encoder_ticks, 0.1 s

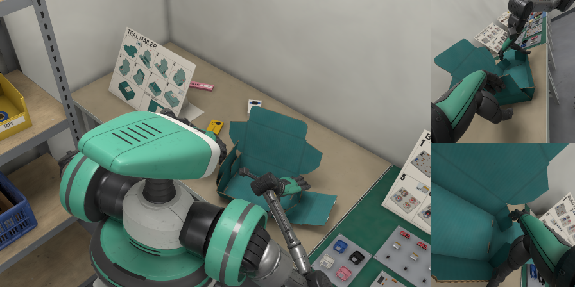R joints 21 39 -34 128 2 -97 55, 452 -205 62, 6 -15 -99, 95 -29 10, 96, tips 14 -36 105, 21 128 109, 4 128 110, -12 129 106, -30 123 86. L joints 40 45 -35 109 89 -65 -34, 453 72 125, -1 -28 -96, -29 92 -27, 48, tips 15 -16 124, 21 -79 125, 4 -78 125, -13 -79 122, -28 -81 109. Torso joints 252. Base. Camera -517 -415 1269, 64 31 -70, 44 -90 0
2291,2492,1663,3502,2071,948,2677,96,14,-36,105,21,128,109,4,128,110,-12,129,106,-30,123,86,2500,2557,1646,3291,3059,1310,1666,48,15,-16,124,21,-79,125,4,-78,125,-13,-79,122,-28,-81,109,252,0,0,2048

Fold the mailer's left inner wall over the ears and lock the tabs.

2302,2460,1660,3470,2073,927,2695,96,17,-35,106,21,128,109,9,119,115,-12,129,106,-30,123,86,2503,2553,1644,3284,3059,1308,1664,48,15,-15,124,21,-79,125,4,-79,125,-13,-79,121,-28,-81,109,252,0,0,2048
